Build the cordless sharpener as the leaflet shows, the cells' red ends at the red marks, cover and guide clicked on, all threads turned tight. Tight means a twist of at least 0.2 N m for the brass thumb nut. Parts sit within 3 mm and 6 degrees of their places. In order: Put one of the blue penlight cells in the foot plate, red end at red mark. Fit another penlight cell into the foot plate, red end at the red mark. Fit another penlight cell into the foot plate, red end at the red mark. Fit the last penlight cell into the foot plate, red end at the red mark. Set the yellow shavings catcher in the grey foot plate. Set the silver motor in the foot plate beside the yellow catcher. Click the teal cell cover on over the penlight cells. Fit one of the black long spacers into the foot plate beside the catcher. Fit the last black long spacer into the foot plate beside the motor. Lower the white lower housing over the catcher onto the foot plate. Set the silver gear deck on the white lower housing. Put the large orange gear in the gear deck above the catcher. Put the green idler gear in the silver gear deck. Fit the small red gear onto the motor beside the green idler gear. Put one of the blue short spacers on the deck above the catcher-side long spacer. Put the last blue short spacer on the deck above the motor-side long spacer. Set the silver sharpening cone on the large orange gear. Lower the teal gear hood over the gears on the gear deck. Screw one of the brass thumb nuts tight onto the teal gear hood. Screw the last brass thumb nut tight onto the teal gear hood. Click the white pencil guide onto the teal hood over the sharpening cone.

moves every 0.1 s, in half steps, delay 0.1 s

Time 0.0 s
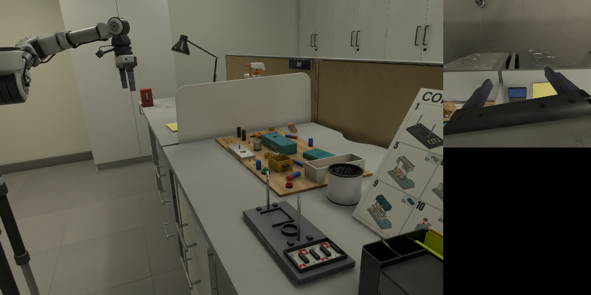C519 R404540562500600499448501586110e314496567

hold
R500496500
R500482500e500482500
R500466500e500464500
R500452500e500454500
R500446500e502452499
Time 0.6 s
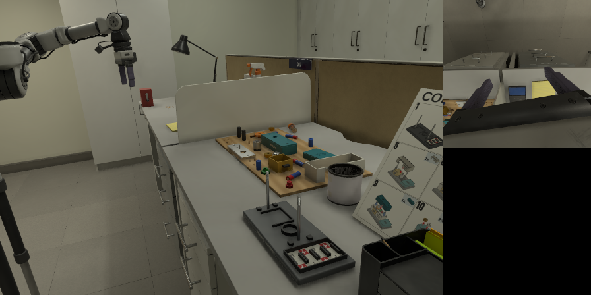C519 R404533562500600499448501586110e314490567

R500450500e502454499
R500458500e500458500
R500460500e500460500
R500462500e500460500
R500474500e498466501
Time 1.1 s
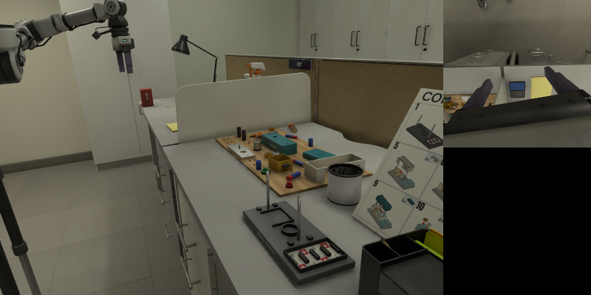C519 R404521562500600499448501586110e315478566

R500490500
hold
hold
hold
hold
B501499500
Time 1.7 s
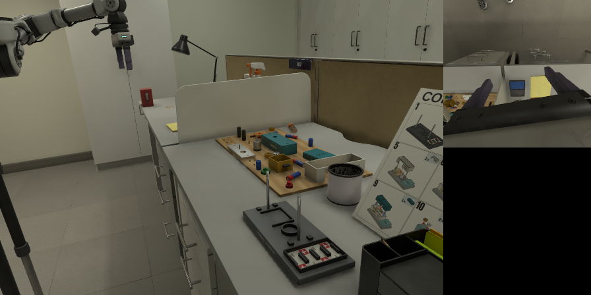C519 R404520562500600499448501586110e314476567

B506496497
B515490493
B525484489
B534477486
B541472482
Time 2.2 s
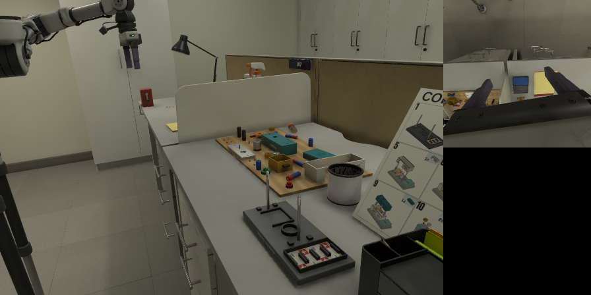C519 R418520558500600499451501587110e329476565

B547468479
B552465477
B555463476
B556462476
B555462476
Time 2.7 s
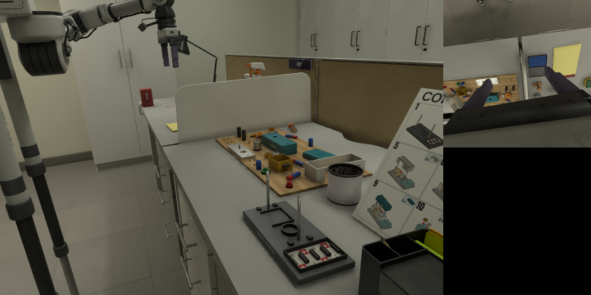C519 R460520544500600499458501591110e372476558

B553463477
B549466478
B544470481
B537475484
B529481487
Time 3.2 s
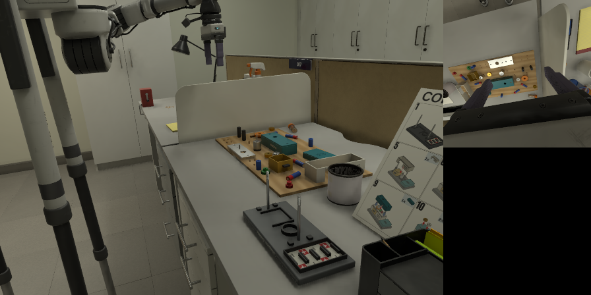C519 R497520528499600499465500594110e410476549

B520487491
B511493495
hold
hold
hold
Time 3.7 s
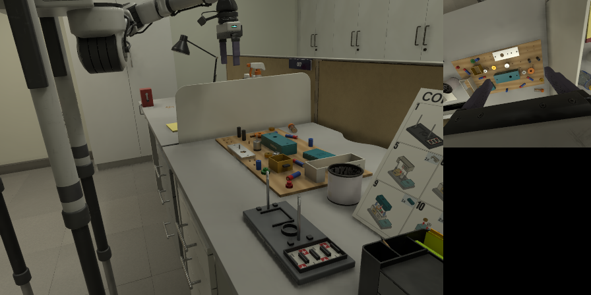C519 R505520524500600499467501594110e418476547

hold
hold
hold
hold
R504500494
R510500483500498500500
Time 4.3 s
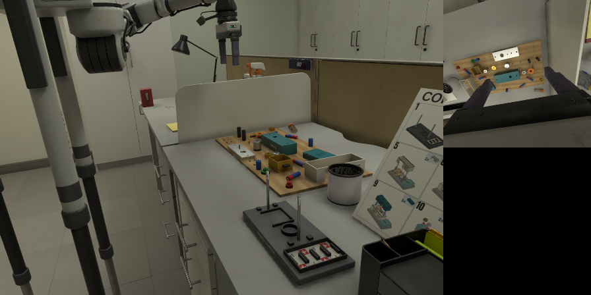C519 R505520523500600499467501594110e419476547

R522504456500494500500
R537514429500490500500
R550538404500486500500
R557560390500484500460
R559578385500484500460
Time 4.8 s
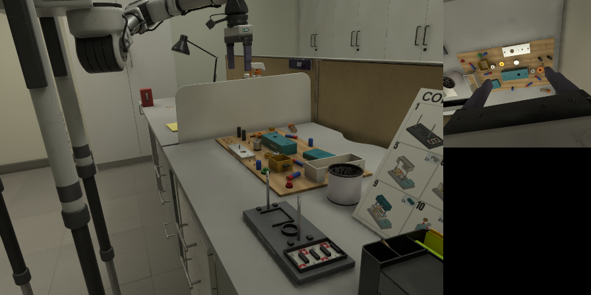C519 R515527504499600500457500590110e435474545

R560588387499484498460
R561592384499484498460
R561592384499484498460
R561592384499484498460
R559592385500484500460
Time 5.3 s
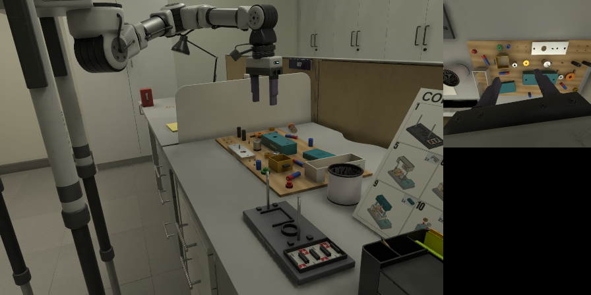C519 R531551473499600500444500583069e467481536

R558592388500486500460
R555594396499486498473
R544594420499488498500
R531592445499492498500
R517584473
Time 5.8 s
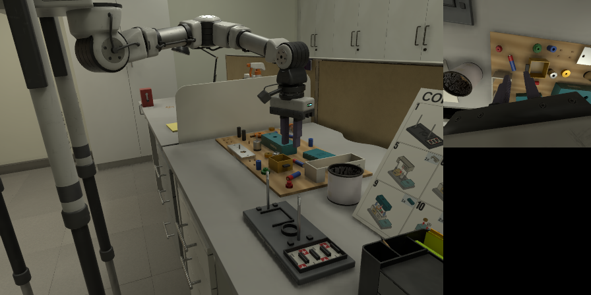C519 R543576449499600500435499576028e491495519

R507574491
R502550499
R500528500
R501510502
hold
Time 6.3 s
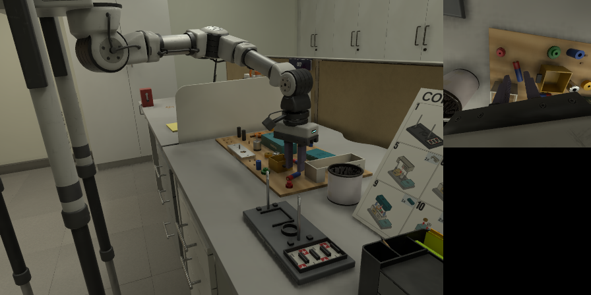C519 R544588448499600500435499576028e493501517

hold
R500500500
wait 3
R497504499
R497510499
R496520500
R496526502499500503500
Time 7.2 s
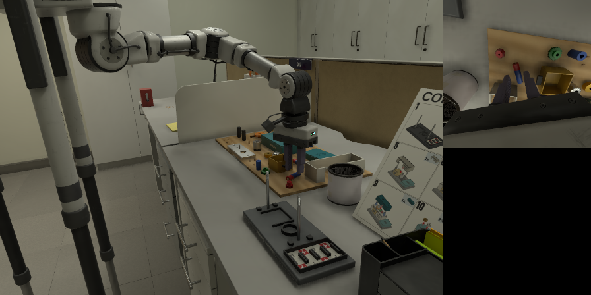C519 R543590448499600500435500576028e493502517

R498522501
R500514500500500500500
hold
R498502501
hold
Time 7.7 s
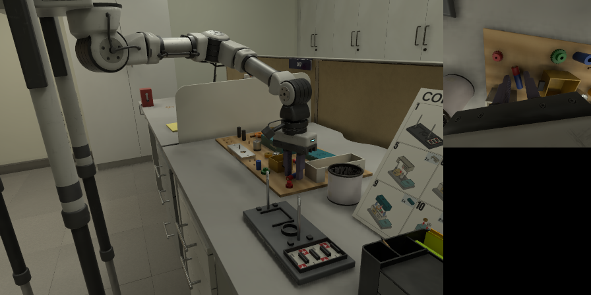C519 R543594448499600500435499576028e493504517

R500500500500500500482
hold
hold
hold
hold
hold
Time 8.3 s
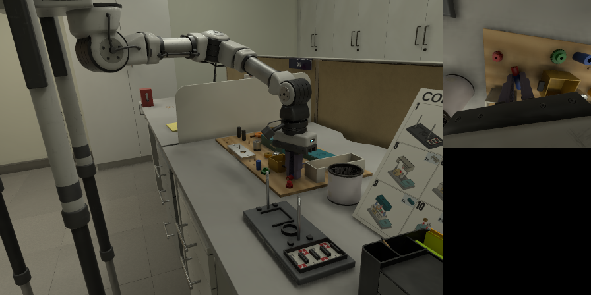C519 R543594448499600500435499576013e493504517

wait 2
R500492500
R500478500
R499450498500498500500
R499424492500496500500
R498406466500486500500
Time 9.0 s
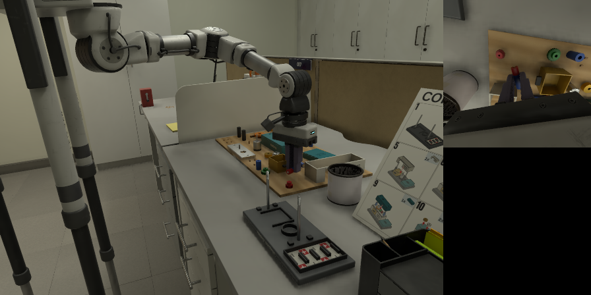C519 R543584447499600499434500575013e492499518

R495402437500474500500
R494414405501460502500
R491432384501450502500
R491460373500446500500
R490484371500446500500
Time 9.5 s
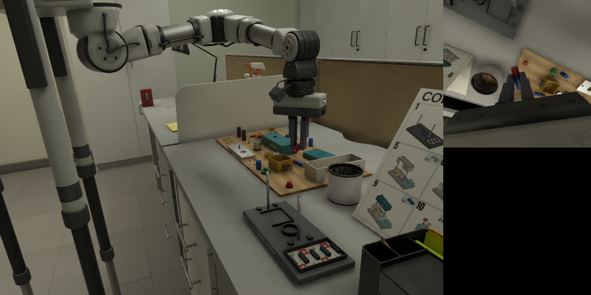C519 R541564422499600500411499546013e502489502

R489496370500446500500
R489500370500444500500
R490502371499444498500
R490504371499444498500
R490516376499446498500
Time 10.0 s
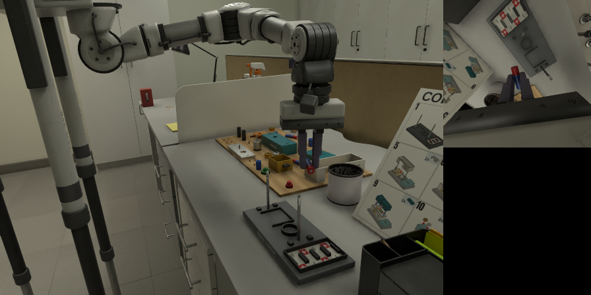C519 R538564384499600500400499492013e511489473

R490534382500450500500
R493560407500462500500
R497578438499474498500
R500582470499486498500
R500574491
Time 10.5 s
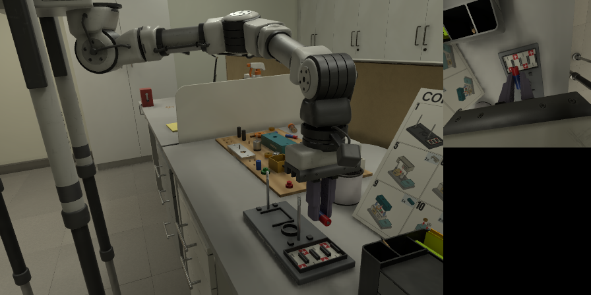C519 R537579366499600501406499467013e513499451

R500552500
R501528502
R500510500
R500502500500498500500
hold
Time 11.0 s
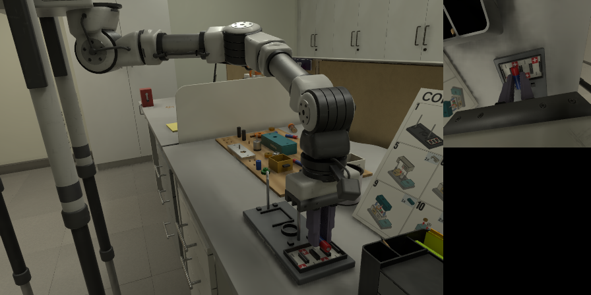C519 R536587366499600500406499466013e512503450

R501500502500500500500
hold
R500500500
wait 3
R500502500
R501506497
R501508497
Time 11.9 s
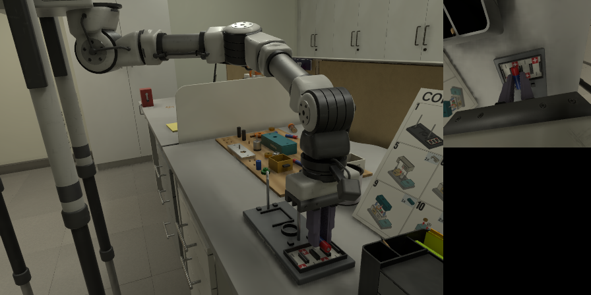C519 R537588366499600500406499466013e512503450

R501508497
R499508498
R499508498
R499508498
R500510500
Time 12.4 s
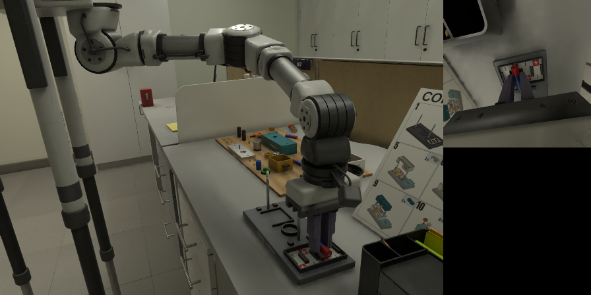C519 R537590366499600500406499466013e512505449

R500510500
R500508500
R500506500
hold
R500500500
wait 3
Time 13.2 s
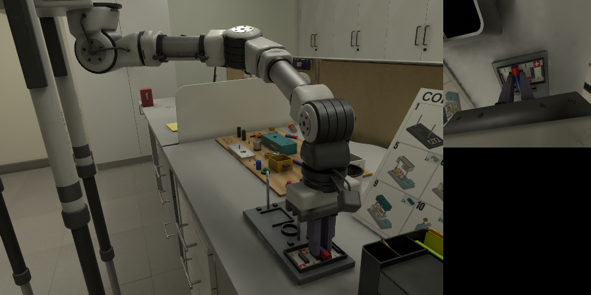C519 R537591366499600500406499466013e512505448

hold
hold
R500500500500500500510
R500500500500500500507
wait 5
R500492500
R500480500
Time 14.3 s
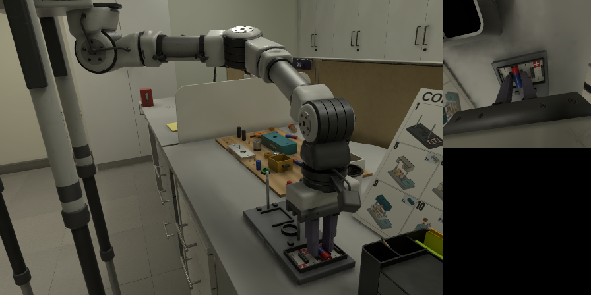C519 R537591366499600500406499466020e512505449

R500452500
R499426503
R501410513500502500500
R504408529500506500500
R508422560500510500500
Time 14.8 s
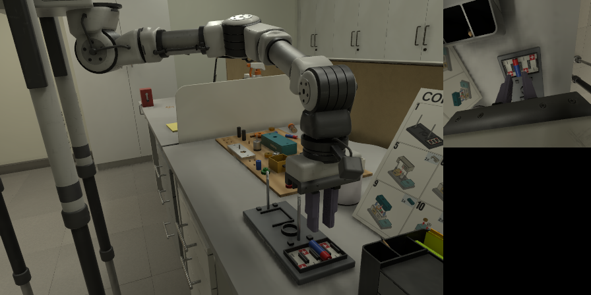C519 R537574367499600500406499467020e513495454

R512442588500516500540
R515468611500520500540
R518488621500522500540
R517498625501522502537
R518500627501522502500
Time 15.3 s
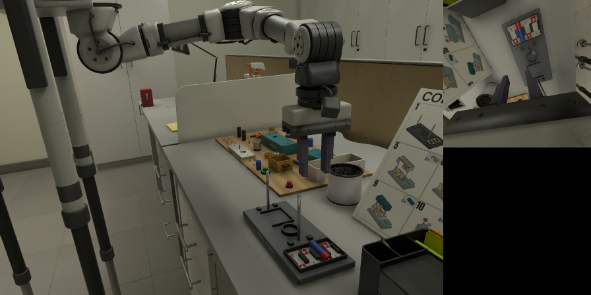C519 R541563394500600500401500483049e510488481

R518500627500522500500
R517500625502522499500
R517500625502522499500
R519500625501522502500
R518500627501522502500
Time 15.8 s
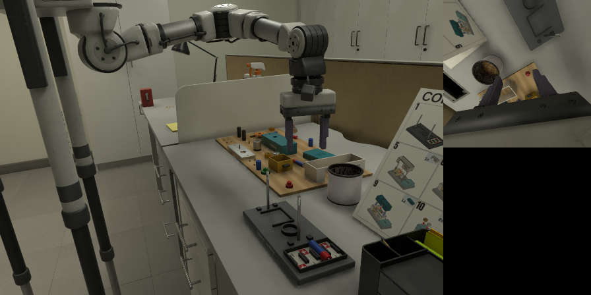C519 R545563427500600500400500504064e499487507

R517502625500522500500
R517502625502522499500
R517500625502522499500
R518500627500522500500
R518500627501522502500
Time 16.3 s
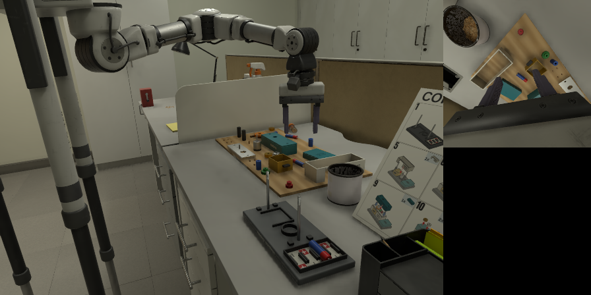C519 R550563461500600500403500524064e484488525

R517500625503524501500
R517500625502524499500
R517502625500522500500
R517506625500522500500
R517520625500522500500
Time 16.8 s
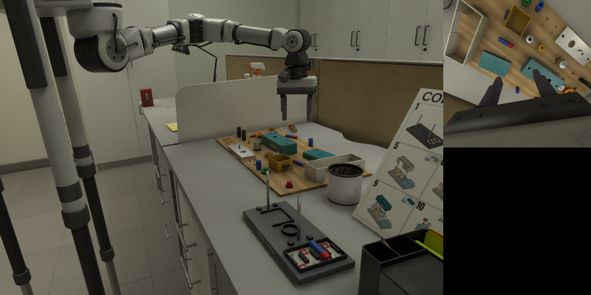C519 R555564494500600499410500544064e473490534

R518538627502522499500
R517562625502522499500
R518580623500524500500
R515584609500520500500
R513574590502516499500
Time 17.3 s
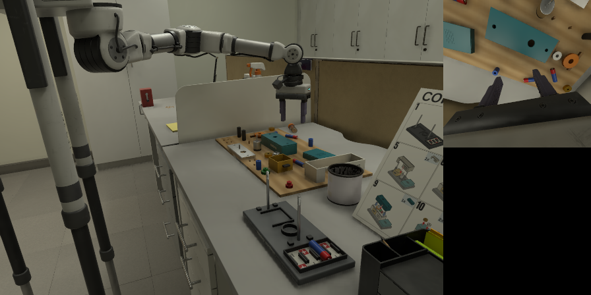C519 R559578528499600499421500561064e471502536

R510550559502512499500
R506526530
R504510509502502499500
hold
hold
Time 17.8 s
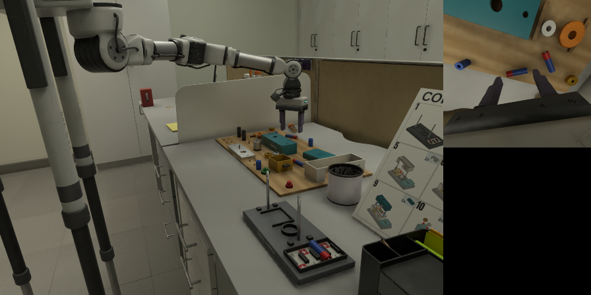C519 R561588539500600500425500566064e473507535

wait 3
R500500500
hold
hold
R497508499
R497518499500502500500
R497522499
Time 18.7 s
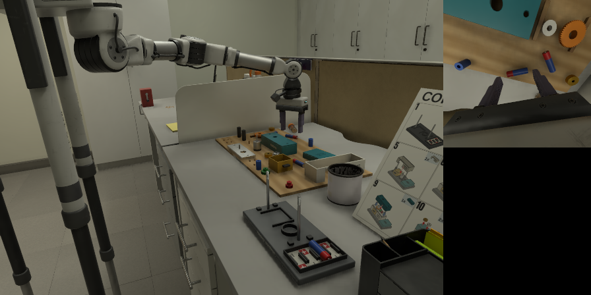C519 R561589539500600500425500567064e473508535

R500520500
R500512500
hold
hold
R501500502500500500481
hold
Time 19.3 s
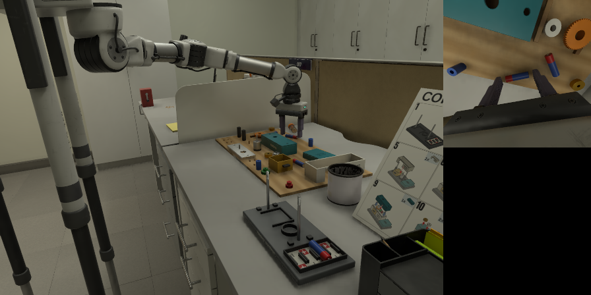C519 R560592539500600500426500567064e473509535

hold
hold
hold
hold
hold
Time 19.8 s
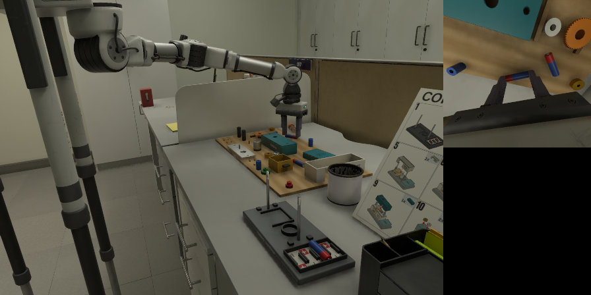C519 R561592539500600500426500567048e473509534

hold
R500492500500500500495
R499478498
R498448496
R497420488
R493404464500502500500
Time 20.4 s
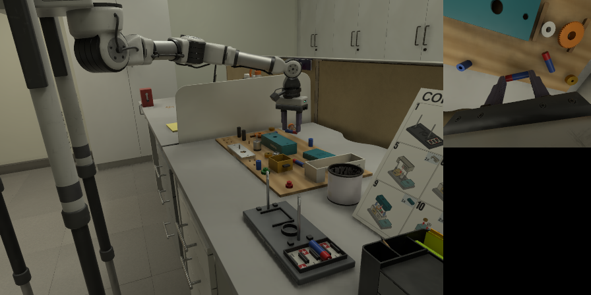C519 R560582538500600500426500567048e472503536

R487400436500506500500
R482410403498508501500
R477428381498510501500
R475458371500510500500
R476482369498510501500
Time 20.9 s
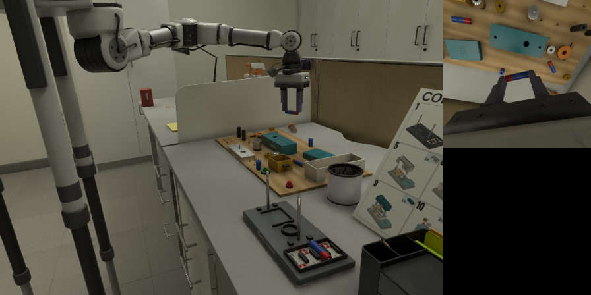C519 R555561512501600500431500572048e469490537

R476496369498512501500
R476500369498512501500
R475502367500510500500
R476502369500510500500
R476500369498510501500
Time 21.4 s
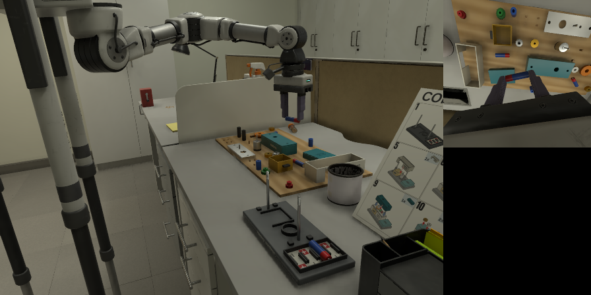C519 R549561477500600500438500579048e477487531

R477500371498510501500
R475500371500512500500
R474500370500512500500
R476500369498510501500
R477500371498510501500
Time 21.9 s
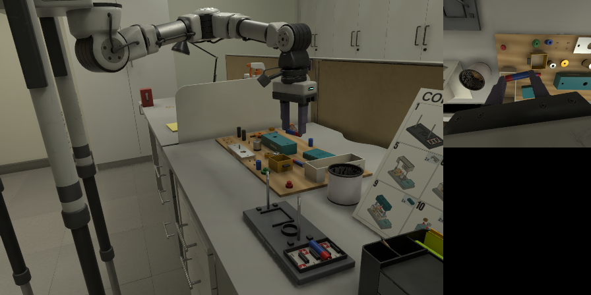C519 R542561443500600500446500584048e492487517

R475500371500510500500
R475500371500510500500
R476500369498512501500
R476500369498512501500
R475500371500510500500
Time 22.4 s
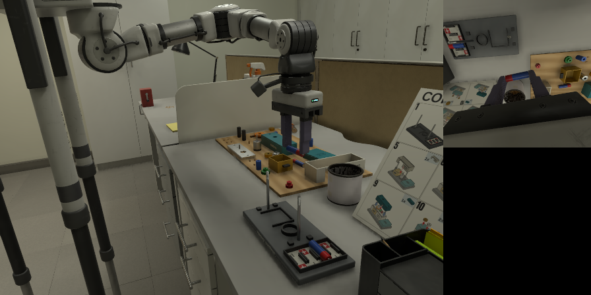C519 R535561405499600500456499590048e506488492

R475500371499510498500
R475500371497510499500
R475504371498510501500
R475518378500510500500
R478536390500510500500
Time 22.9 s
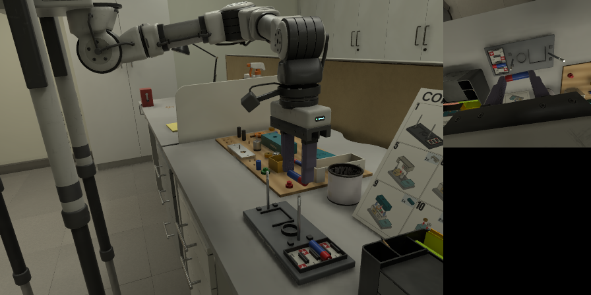C519 R529563374499600500464499593048e512491462

R485560419
R492580451497504499500
R498586479
R499576494
R500552500
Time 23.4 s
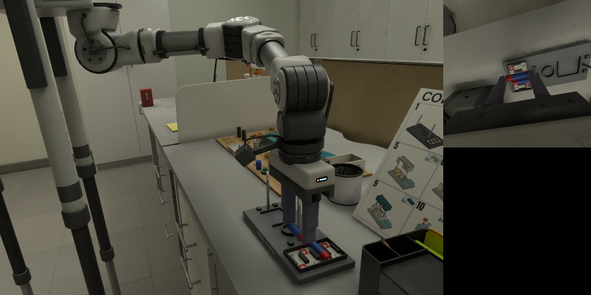C519 R526582362499600500467500594048e512502449

R501528502
R501510502
hold
hold
R500500500
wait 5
R500502500
R500504500502500499500
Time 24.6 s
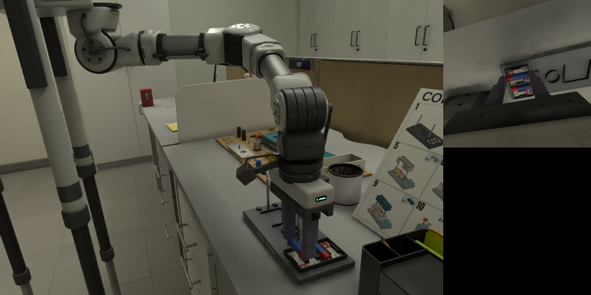C519 R526586362499600499467500594048e512504449

R498506501
R498508501
R500508500
R500508500
R500508500
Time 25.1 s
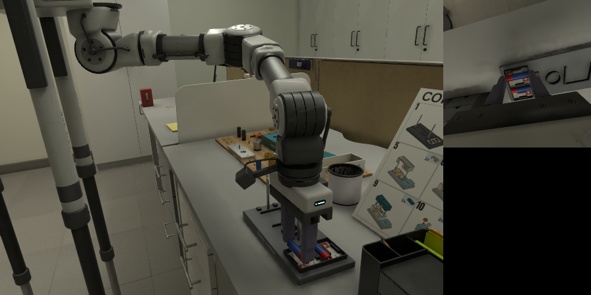C519 R526587362500600500467500594048e512505448

R500508500
R502506499
R502506499
R500508500
R500508500
